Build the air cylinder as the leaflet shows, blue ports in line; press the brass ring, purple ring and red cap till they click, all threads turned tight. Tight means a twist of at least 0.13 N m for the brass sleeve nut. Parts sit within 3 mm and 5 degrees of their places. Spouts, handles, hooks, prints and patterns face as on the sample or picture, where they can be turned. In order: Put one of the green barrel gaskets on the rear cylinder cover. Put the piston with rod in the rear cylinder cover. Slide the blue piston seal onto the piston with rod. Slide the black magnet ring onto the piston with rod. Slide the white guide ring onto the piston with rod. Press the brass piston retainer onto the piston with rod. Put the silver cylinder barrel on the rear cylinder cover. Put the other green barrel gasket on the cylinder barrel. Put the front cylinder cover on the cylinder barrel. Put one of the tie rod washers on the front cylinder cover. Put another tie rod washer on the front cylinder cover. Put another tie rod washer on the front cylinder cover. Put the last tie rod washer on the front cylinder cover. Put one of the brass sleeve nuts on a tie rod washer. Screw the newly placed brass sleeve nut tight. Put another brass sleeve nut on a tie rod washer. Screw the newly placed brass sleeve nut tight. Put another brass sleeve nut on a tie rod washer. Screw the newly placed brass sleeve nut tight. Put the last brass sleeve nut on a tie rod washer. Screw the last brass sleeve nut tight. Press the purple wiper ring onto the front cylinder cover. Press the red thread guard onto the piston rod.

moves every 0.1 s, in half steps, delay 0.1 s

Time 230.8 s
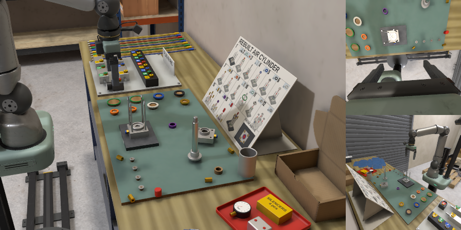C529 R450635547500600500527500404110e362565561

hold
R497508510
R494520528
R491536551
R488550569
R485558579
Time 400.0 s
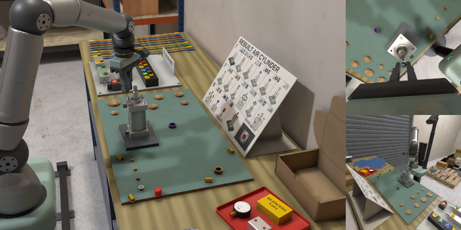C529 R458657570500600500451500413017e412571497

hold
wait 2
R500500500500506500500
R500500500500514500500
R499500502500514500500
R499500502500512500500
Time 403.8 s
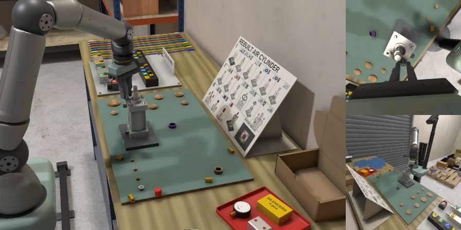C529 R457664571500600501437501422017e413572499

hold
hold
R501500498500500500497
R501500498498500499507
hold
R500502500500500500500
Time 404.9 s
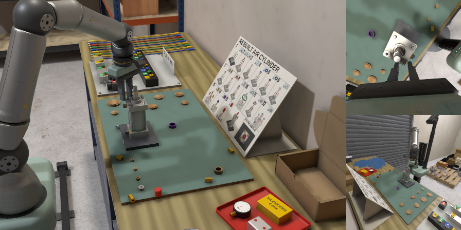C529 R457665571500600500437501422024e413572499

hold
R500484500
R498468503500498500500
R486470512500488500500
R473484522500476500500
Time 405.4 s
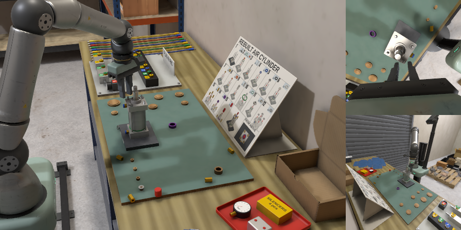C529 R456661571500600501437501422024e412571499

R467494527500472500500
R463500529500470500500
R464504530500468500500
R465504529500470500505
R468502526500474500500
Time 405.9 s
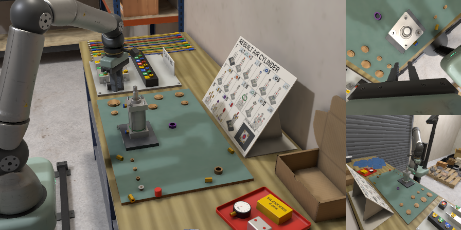C529 R447659578500600501460501408024e411571501

R474502521500478500500
R486502512499486502500
hold
hold
hold
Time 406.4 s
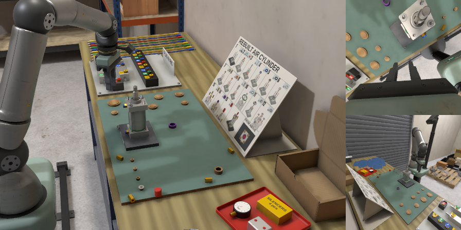C529 R442660583500600500476500403029e412572503

hold
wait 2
R502520504499490494500
R502542507499478489500
R504556508498470486500
R507560508499468484500
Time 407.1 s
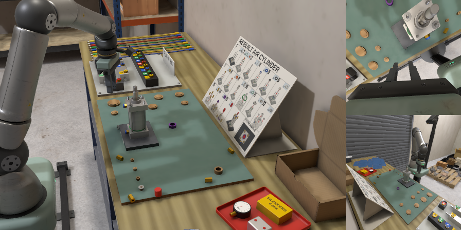C529 R442665584504600500484500401029e412573504

R508566509501466486500
R511570509501466486500
R518576506501466488500
R523578503502470491500e534522521
R520564500500478493500e531520519
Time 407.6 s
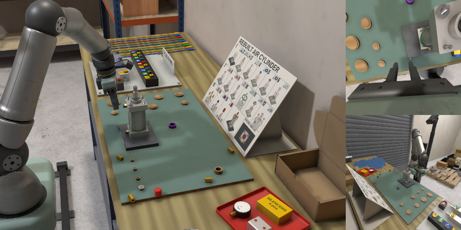C529 R445683586517599503516500401029e417577510

R513548500501488496500
R506536499501494498500
R501530498
R494518495
R489504494
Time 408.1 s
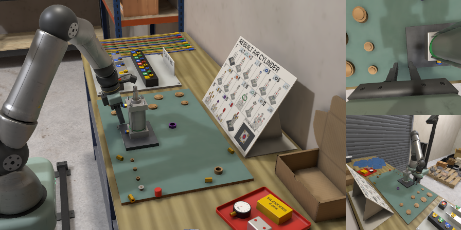C529 R449697586519598506528500404029e423581515

R489498491
R489500491
R488500493
R489498491
R489494489500504507500
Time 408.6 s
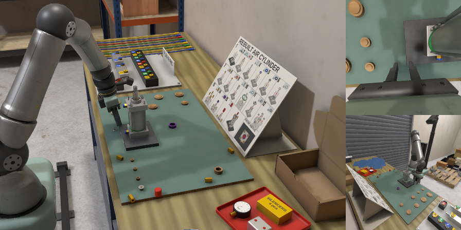C529 R445698584519598506527500404029e421580514

R489486484496508515500
R492482481494508521500
R492482481495508524500
R494488488495506516500
hold
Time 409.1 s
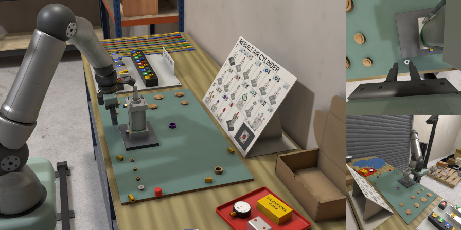C529 R443694579506600502521500402029e424579509

hold
hold
hold
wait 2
R502516491500502503500
R504530485500504507500
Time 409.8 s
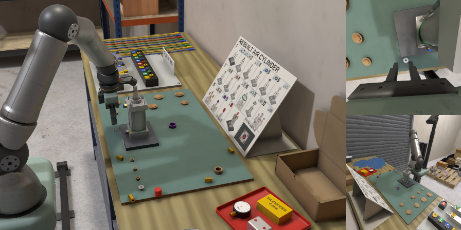C529 R442694579503600501520500402029e424579509

R503530490
R501526496
R500520500
R502514501
R500506500
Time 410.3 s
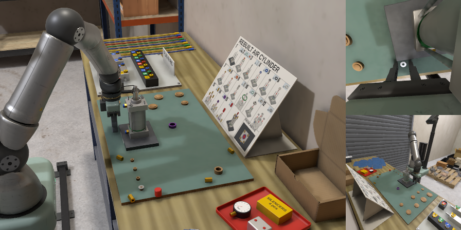C529 R443701577500600500519500402029e428582511

hold
hold
R500500500500500500497
hold
R500500500500500500497
hold
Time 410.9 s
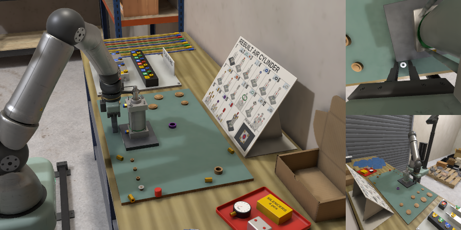C529 R443701577500600500519500402026e428582511

R500500500500500500497
hold
R500500500500500500497
hold
R500500500500500500497
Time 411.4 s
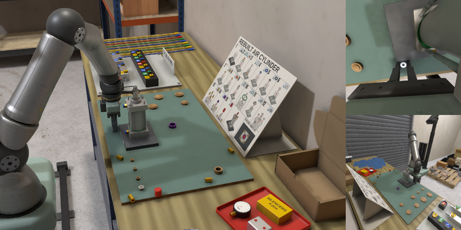C529 R443701577500600500519500402017e428582511

hold
R500500500500500500497
hold
hold
R500492500
R500482500500502500500
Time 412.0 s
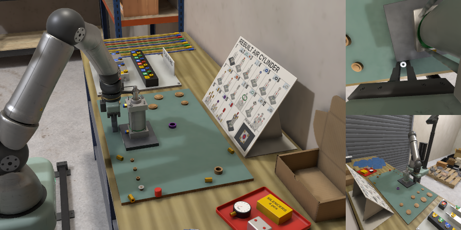C529 R443701577500600500519500402016e428582511

R497466500500506500497
R497450500500510500500
R499452502500510500500
R500476503
R500494500
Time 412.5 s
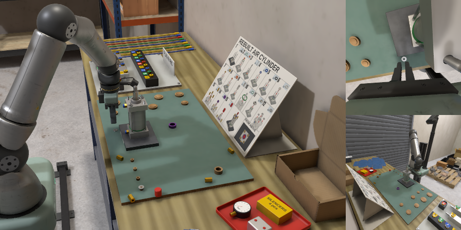C529 R442692577500600501513501401009e423578507

hold
R500500500500500500520
R500512500500498500500
R501528498500494500500
R503538500500492500500
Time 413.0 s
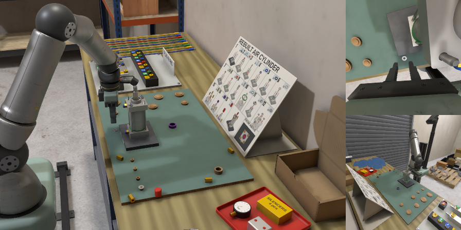C529 R442692577500600500513500401029e424578507

R503538500500492500500
R500526500
R500510500500498500500
hold
hold
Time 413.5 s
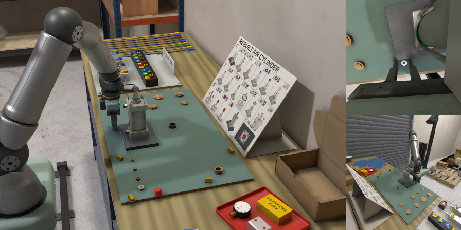C529 R443699577500600500518500402029e427581510

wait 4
R502504497
R502508497
R502508497
R500508500
R500508500
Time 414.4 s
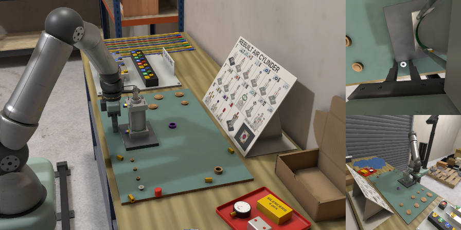C529 R443701576500600500518500402029e428581511

R500508500
R500506500
R500506500
R500500500
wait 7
R500502500500500500497
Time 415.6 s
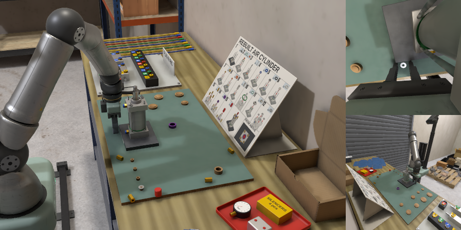C529 R443702576500600500518500402029e428582511

hold
R500502500500500500497
hold
R500502500500500500497
hold
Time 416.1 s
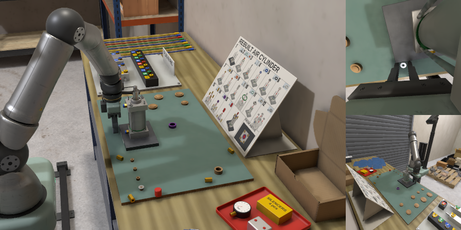C529 R443702576500600500518500402020e428582511

R500502500500500500497
hold
R500502500500500500497
hold
hold
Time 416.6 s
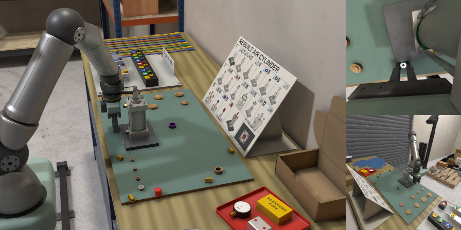C529 R443702576500600500518500402016e428582511

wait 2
R500496500
R500490500
R499480502500502500500
R499472502500506500500
R497456500500508500500
R497440500500512500500
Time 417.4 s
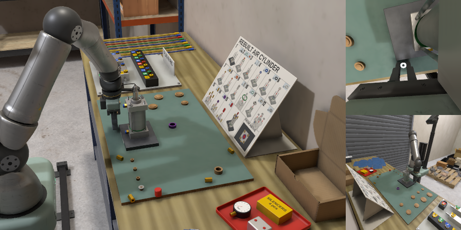C529 R443698576500600500516500401016e426580510

R499434502500514500500
R499436502500516500500
R503432500500522500500
R507424498499526502500
R510422497499530502500
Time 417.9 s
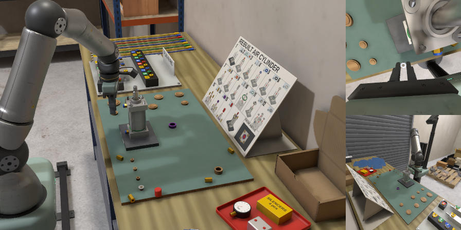C529 R443680577500600500501500400016e417574504

R511426496500534500500
R516434492500534500500
R526444489500534500500
R541460483498534499500
R550474478498532499500
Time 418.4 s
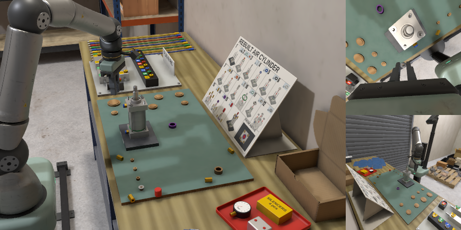C529 R447660575500600500470500405016e410571499

R550490478500526500500
R540500480500518500500
R521502489500508500500
hold
hold
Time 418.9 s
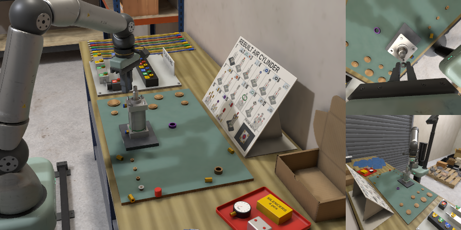C529 R458657570500600500451500413016e411571498

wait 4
R500502500
R500506500
R500510500
R500510500
R500510500
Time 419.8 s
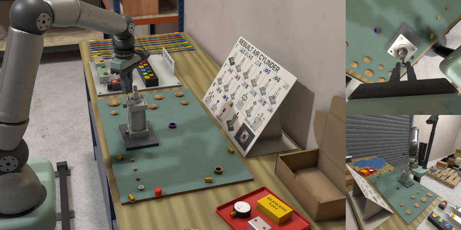C529 R458658570500600500451500413016e412571498

R500510500
R500510500
R500510500
R500510500
R500510500
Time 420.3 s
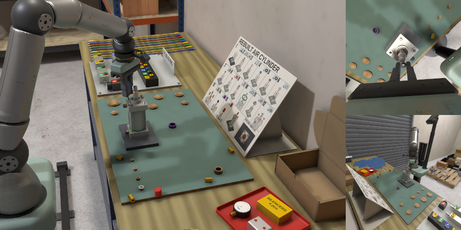C529 R458661570500600500451500413016e412571498

R500510500
R500510500
R500510500
R500510500
R500508500
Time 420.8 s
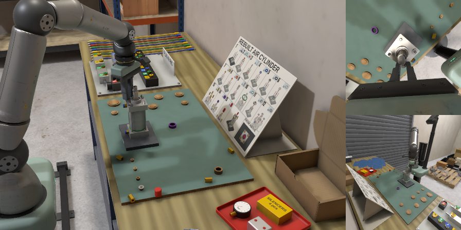C529 R458664570500600500451500413016e413572499

hold
hold
hold
R499500502500502500508
hold
R500500500
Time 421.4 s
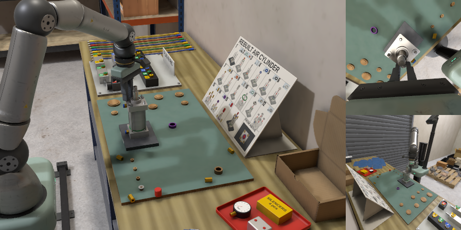C529 R458665570500600500450500413024e414572499

hold
hold
hold
R500480500
R498460496
R483450472
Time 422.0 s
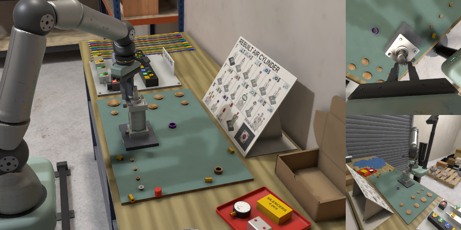C529 R458662570500600500450500413024e413572499

R470452444
R460460424
R460470417
R472488411
R491510407499500502505
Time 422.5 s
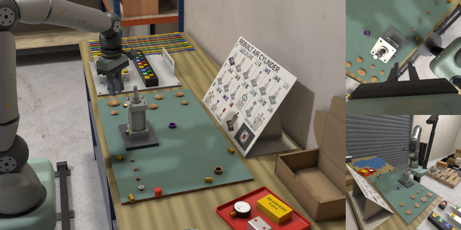C529 R449652552500600500450501413024e394566488

R511530410
R523544417
R531554423
R536558427
R538558428
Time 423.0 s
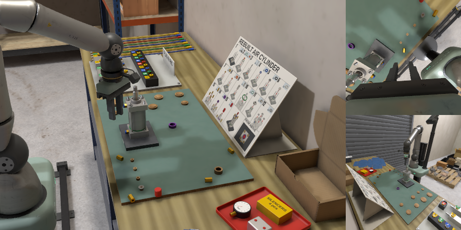C529 R454662528500600500450500413029e385565483

R536558430
R538558428
R538558428
R538558428
R536558430
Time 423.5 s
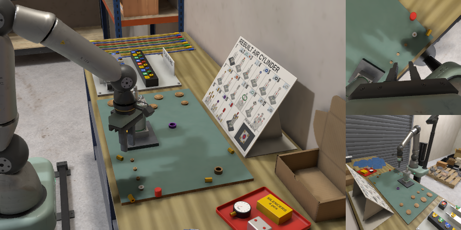C529 R464679508499600500450500413029e395566483

R536556430
R535552434
R527542448
R518528466
R508514483
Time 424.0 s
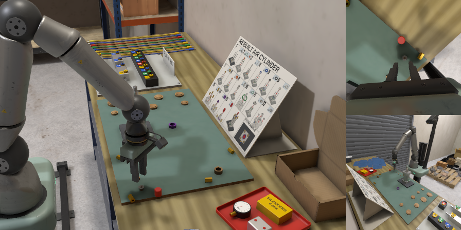C529 R473693491499600500450500413029e410569481

Re504500491
hold
hold
hold
hold
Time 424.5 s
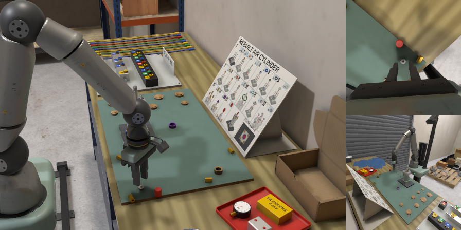C529 R474694490500600500450500413029e412569480

hold
R502514501
R500530503
R500532503
R500524500
hold
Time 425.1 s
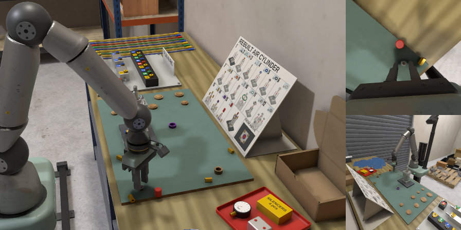C529 R474698491500600500450500413029e417571480

R498504499
hold
R500500500
R500500500500500500497
hold
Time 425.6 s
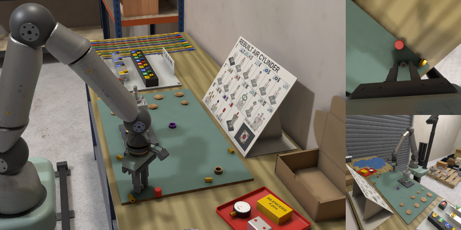C529 R474700490500600500450500413029e418571480

R500500500500500500497
hold
R500500500500500500497
hold
R500500500500500500497
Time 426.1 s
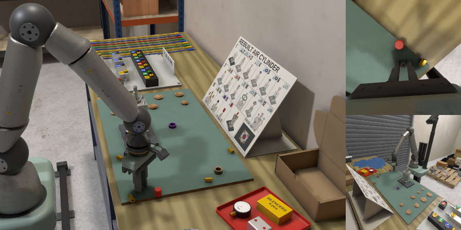C529 R474700490500600500450500413020e418571480

hold
R500500500500500500497
hold
R500500500500500500497
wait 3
R500488500
